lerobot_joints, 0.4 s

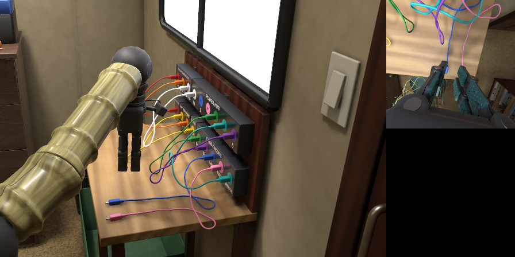R joints 151 102 42 131 -87 -107 -111, 445 -500 889, -3 3 -100, -55 -83 -1, 26. Torso joints 522. Camera -18 -1250 1366, 60 69 -41, 76 -65 4
{"j1.pos": 151.2, "j2.pos": 102.1, "j3.pos": 42.4, "j4.pos": 131.5, "j5.pos": -87.0, "j6.pos": -107.3, "j7.pos": -111.4, "grip.pos": 23, "t1.pos": 522.1}

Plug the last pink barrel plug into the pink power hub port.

{"j1.pos": 139.8, "j2.pos": 109.3, "j3.pos": 47.1, "j4.pos": 132.1, "j5.pos": -95.7, "j6.pos": -105.5, "j7.pos": -135.2, "grip.pos": 23, "t1.pos": 522.2}
